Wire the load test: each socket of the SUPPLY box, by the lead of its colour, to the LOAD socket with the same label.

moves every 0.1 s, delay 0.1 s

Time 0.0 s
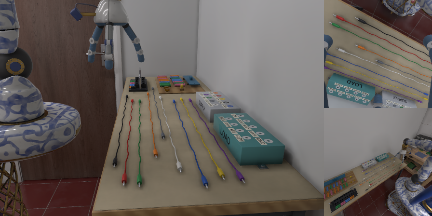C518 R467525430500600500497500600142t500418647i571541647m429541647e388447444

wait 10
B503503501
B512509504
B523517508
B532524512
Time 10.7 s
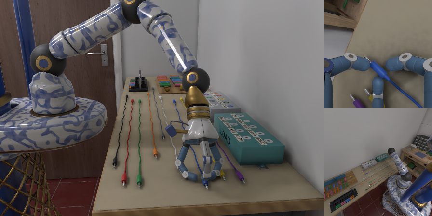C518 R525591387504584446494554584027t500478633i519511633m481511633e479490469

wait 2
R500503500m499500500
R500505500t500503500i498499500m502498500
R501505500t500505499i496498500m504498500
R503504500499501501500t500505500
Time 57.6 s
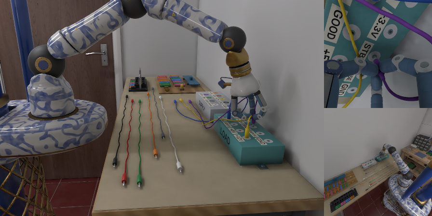C518 R571572442534594503593465508006t500492630i512505633m488504633e478486469

R500504500m514494490
R500505500t500505497i485493489m515494489
R500506500500500501500t500507496i483492488m517493488
R500506500t500508495i482492486m518492486
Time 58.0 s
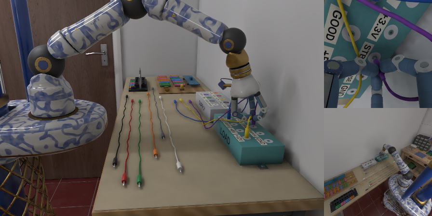C518 R571573442534594503593465508006t500492629i512505633m488505633e478487469

R500504500i481491485m519491485
R499504500t500508495
hold
hold
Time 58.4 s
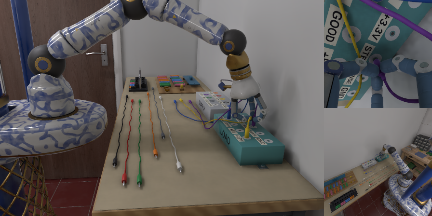C518 R571574442534594503594466508006t500493629i512505633m488505633e479487469

hold
R500502500t500507496i482491485m518491485
R500500500t500501499i488494491m512495491
R501497500t500494502i498500497m503500497
R501494501t500491503i503503499m498503499
R501490500t500491503m497504499
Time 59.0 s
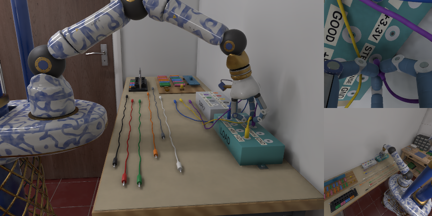C518 R571574442534594503594466508006t500492629i512504633m488504633e479487469

R501488500t500501502i499502500m501502500
R501492500i500501500m500501500
R501496500t500505500
R500498500t500505500
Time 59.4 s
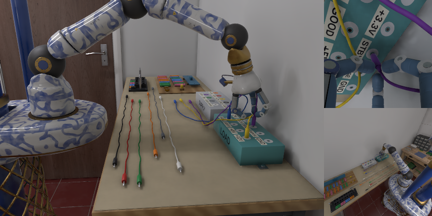C518 R571570442534594503594466508012t500487633i513508632m487508632e478486469

R500499500t500505500
Rt500505500
Rt500505500
Rt500505500
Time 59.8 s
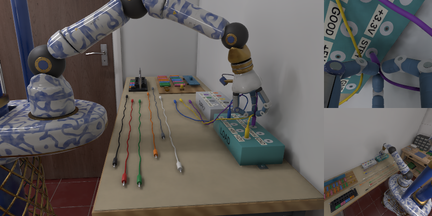C518 R571569442534594503594466508008t500493633i513508632m487508632e478486468

Rt500505500
R500503500t500503498i496497498m504497498
R501506500t500506494i491495494m509494494
R501508500t500508493i488493492m512493492
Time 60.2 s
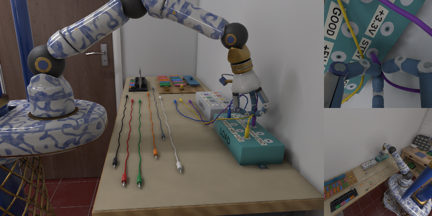C518 R571570442534594503594466508005t500497633i513507632m488507632e478486468

R501509500
R501510500i492495495
R501512501m508495495e504507503
R501515501
